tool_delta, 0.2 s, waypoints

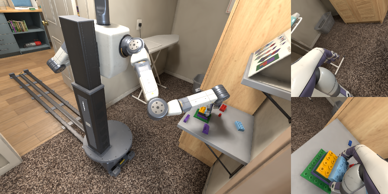R 452 557 631, 6 100 -6, 50 2 86, 58, tips 16 13 124, 23 87 128, 5 85 125, -10 43 55, -22 42 50. L -331 621 1232, 0 100 0, -95 0 -31, 96, tips 15 12 123, 21 -106 124, 4 -106 125, -13 -107 122, -28 -104 102. Camera 610, 6 60 79, 100 -10 0

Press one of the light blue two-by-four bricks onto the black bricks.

R501499513501500500485t502540489i499491501m500475494r500499500l501500500 L500500500
